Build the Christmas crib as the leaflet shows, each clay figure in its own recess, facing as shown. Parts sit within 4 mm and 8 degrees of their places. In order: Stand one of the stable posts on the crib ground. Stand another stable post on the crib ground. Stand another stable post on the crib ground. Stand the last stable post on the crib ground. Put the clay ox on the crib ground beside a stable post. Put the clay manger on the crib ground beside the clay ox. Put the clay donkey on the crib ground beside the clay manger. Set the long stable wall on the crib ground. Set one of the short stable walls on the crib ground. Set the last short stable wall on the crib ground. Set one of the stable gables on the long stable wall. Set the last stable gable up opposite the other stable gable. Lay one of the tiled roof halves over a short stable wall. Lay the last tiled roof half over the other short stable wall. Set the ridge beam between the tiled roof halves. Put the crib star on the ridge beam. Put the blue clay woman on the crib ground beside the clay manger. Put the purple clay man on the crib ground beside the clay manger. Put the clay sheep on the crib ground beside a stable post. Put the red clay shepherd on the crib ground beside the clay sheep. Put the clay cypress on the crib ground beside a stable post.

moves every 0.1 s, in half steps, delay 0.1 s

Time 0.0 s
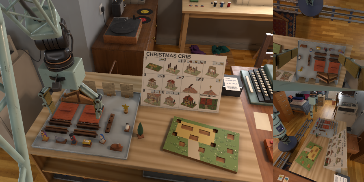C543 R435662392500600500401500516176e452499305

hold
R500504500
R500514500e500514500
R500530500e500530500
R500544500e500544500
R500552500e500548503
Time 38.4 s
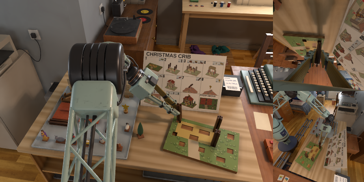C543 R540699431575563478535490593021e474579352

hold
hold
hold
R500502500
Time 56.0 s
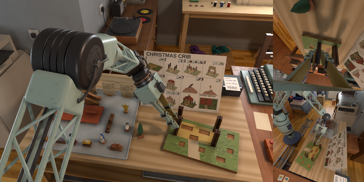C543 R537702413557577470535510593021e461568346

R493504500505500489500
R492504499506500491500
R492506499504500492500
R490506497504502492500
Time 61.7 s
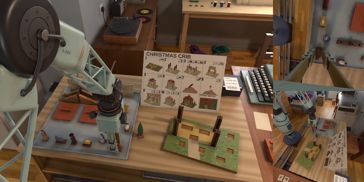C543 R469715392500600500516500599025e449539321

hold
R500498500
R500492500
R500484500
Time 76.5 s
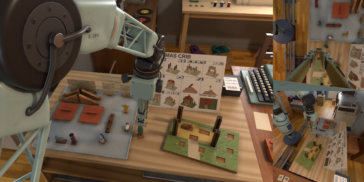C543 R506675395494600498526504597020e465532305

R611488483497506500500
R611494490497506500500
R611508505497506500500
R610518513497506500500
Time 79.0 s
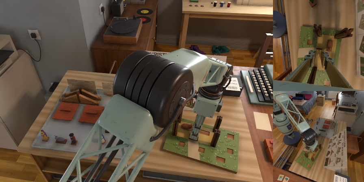C543 R561711404490599494536509593020e505573327

R506502501
hold
R501502502502500496500
R497502500506500491500
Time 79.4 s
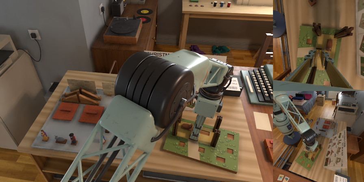C543 R562712404490599494536509593020e505573327

R496504498510500486500
R495504496510500486500
R496504498
hold
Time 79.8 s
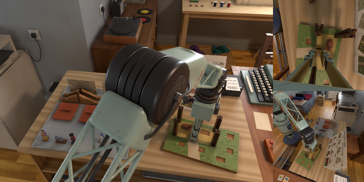C543 R561713404498600500536501593020e501567324

hold
hold
hold
hold
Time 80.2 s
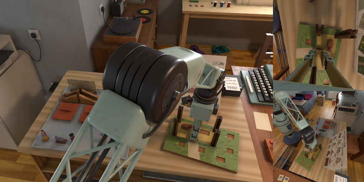C543 R561713404499600500536500593020e501566324

hold
R502500499500500500510
hold
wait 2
R500494500
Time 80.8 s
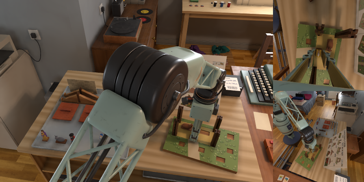C543 R561713404499600500536500593030e501566324

R500478500
R497454500
R497428500
R490412500
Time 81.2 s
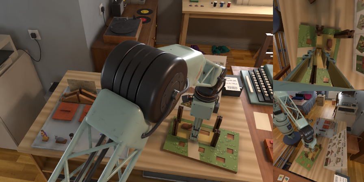C543 R561709404499600500536500593030e500564322

R480406499500498500500
R463412499500496500508
R446416499498496501500
R428426499498496501500
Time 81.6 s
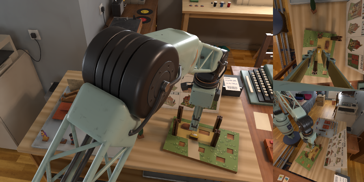C543 R557690403500600501535499594030e494554317

R414438500498496501500
R401450499498496501500
R392460500497496502500
R390470500497494502500
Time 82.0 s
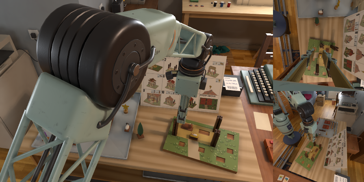C543 R540677403500600501533499594038e481543312

R389480503
R387488504500496503500
R387494504500494503500
R385498500
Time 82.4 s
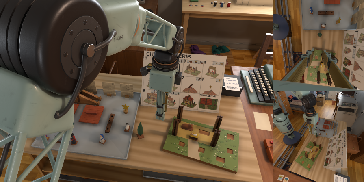C543 R518672403501600501530499595038e468535309

R386504502498496504500
R386508502498496504500
R386510502498494504500
R388512501500494503500
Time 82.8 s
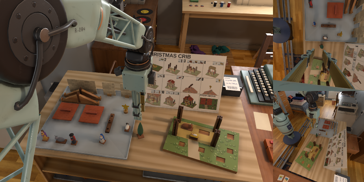C543 R491672404501600500526500597038e453529307

R388516501
R387518499501496504500
R388520501501494504500
R390522500500494503500
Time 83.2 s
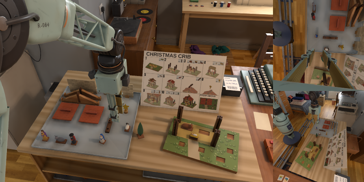C543 R471675404501600501523499597038e444527307

R390522500500496503500
R390524500500496503500
R391526499500496503500
R391528499500494503500
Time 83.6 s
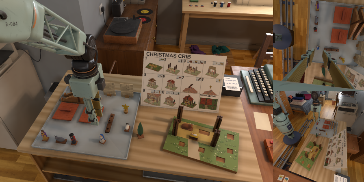C543 R445680403502600500519499598038e431527308

R391530499
R393532497501496504500
R394538499
R400542497
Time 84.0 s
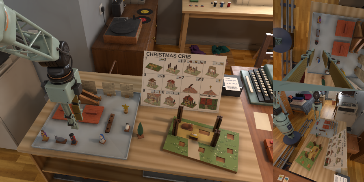C543 R426686403502600500517500599038e423528310

R411546499500498503500
R431544500
R454542501
R474540498
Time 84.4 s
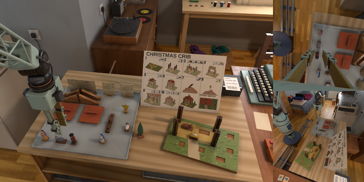C543 R406696402502600500515500599038e412532316

R490536500
R497528500
R502516499
R502504499
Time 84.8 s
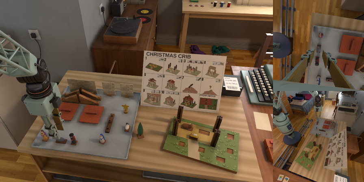C543 R404703402501600500515500599038e412534319

hold
hold
R498514501
R500528503
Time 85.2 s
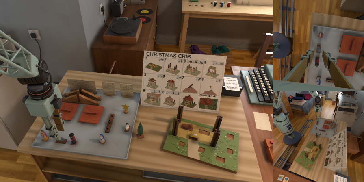C543 R404703402500600500515500599038e412534319

R500546503
R501550502501500502500
R500544500
R500528500
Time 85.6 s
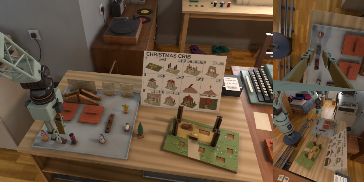C543 R404712403500600500515500599038e412539325

R499512498
R500510500500500500500
hold
hold
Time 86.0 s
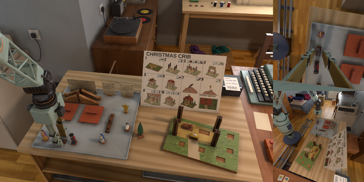C543 R404715402500600500515500599038e411540326

R500500500500500500462
hold
hold
hold
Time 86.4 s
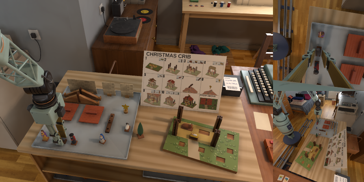C543 R404715403500600500515500599020e411540327

hold
hold
R500498500
R500492500
R500482500
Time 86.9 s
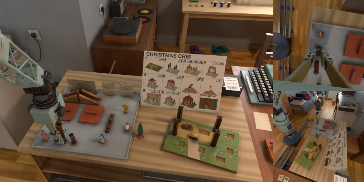C543 R404715403500600500515500599018e411540326

R500472500
R500466500
R500470500
R500476500
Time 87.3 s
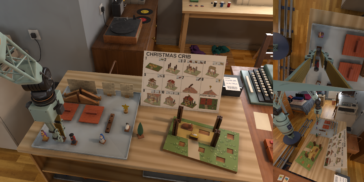C543 R404710402500600500515500599018e412538323

hold
R500496500
hold
hold
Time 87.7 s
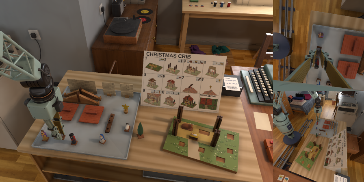C543 R404707403500600500515500599018e412537322

R500480500
R503458500
R507432500
R514424500
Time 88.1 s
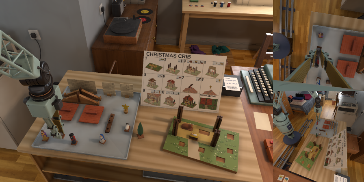C543 R404703403500600500515500599018e412535320

R525424497500502500500
R536432499
R553446499499502498500
R569458500499502498500
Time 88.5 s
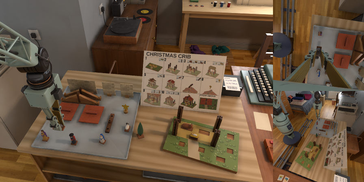C543 R410686402499600501516499599018e417527309

R586472500500504497500
R602478499500504497500
R609488499502504496500
R614492498502504496500
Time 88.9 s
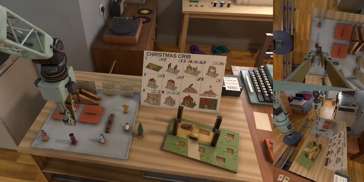C543 R426681402500600502518499598018e424525307

R614492498501504494500
R615490500501504494500
R613488501501504494500
R614486502501504494500
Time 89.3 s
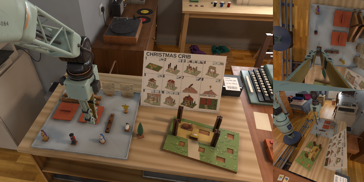C543 R452678402500600503521497598018e437525305

R614486502501504494500
R614484502503504493500
R612484502504504495500
R612482502504504495500
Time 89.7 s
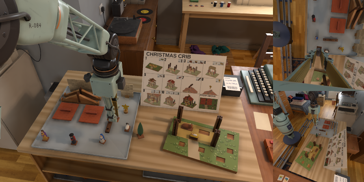C543 R473676402502600503523497597018e445526305

R613486504501504494500
R614486505501504494500
R614490505501504494500
R616492504502504496500
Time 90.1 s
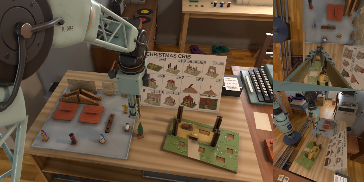C543 R499672403503600505526495596018e458529305

R614496505504504495500
R615500507504504495500
R615508507504504495500
R613514508504504495500
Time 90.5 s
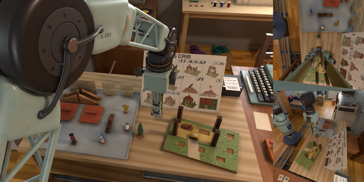C543 R522671404504600506529493596018e470535307

R612524509504504495500
R609530511503504493500
R607540513503504493500
R602548513504504495500
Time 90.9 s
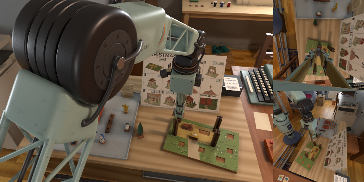C543 R545676406505600507531492595018e483544312

R599560511504504495500
R591568514504504495500
R584578514504504495500
R572584512504504495500
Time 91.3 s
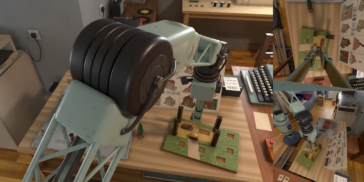C543 R565688409506600508534491594018e496557317

R553586509
R533580509
R516564506
R505546504
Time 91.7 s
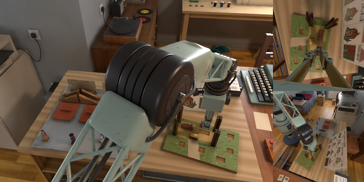C543 R576705410507599508535490593018e504567322

R498524501
hold
hold
hold
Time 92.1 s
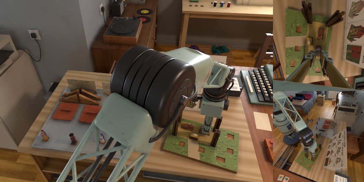C543 R576709410508599509535489593018e504568322

hold
R500504500502500499500
R500510500504500499500
R500512500
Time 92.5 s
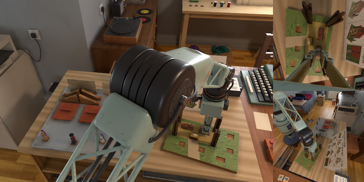C543 R576710410509599510535488593018e504567322

R500512500502500499500
R497508500
R496504498
R496500498
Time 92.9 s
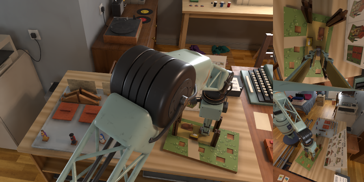C543 R575712410509599511535487593018e504567322

R496500498
R498502501496500505500
R501504502493500510500
R503508505489500513500
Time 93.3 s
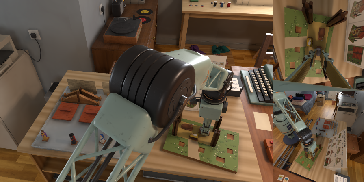C543 R575712410508599509535488593018e504567322

R505508504490500510500
R502508503493500505500
hold
R500500500500500500500
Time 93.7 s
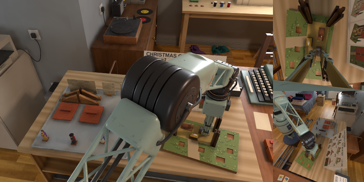C543 R576713411501600503535497593018e508575326

R500500500
R500500500500500500514
hold
hold
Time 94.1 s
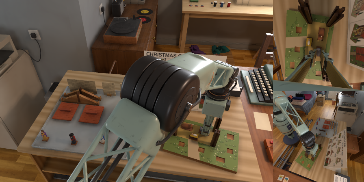C543 R576713411501600503535496593023e508575326

hold
hold
R499484498
R499466498
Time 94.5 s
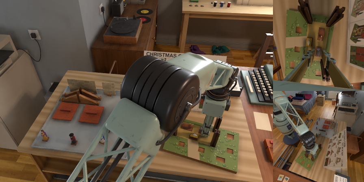C543 R576712411501600503535497593032e508575326

R497442500
R492430503
R478422511
R463420521500500500492
